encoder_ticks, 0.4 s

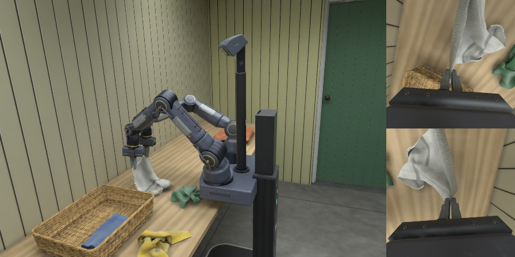R joints -6 63 40 68 -59 74 -40, 570 23 987, 10 0 -99, 99 7 10, 4. L joints -8 37 -5 89 -24 53 -53, 540 206 988, 9 3 -100, -94 -33 -9, 4. Torso joints 568. Base. Camera -357 1399 1612, 38 -88 -28, -92 -39 -5
1977,2767,2505,2818,1380,2894,1598,4,1959,2474,1987,3055,1779,2646,1441,4,568,0,0,2048

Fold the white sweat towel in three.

1992,2651,2544,2861,1395,2937,1595,3,1909,2392,2017,3026,1762,2729,1393,2,569,0,0,2048
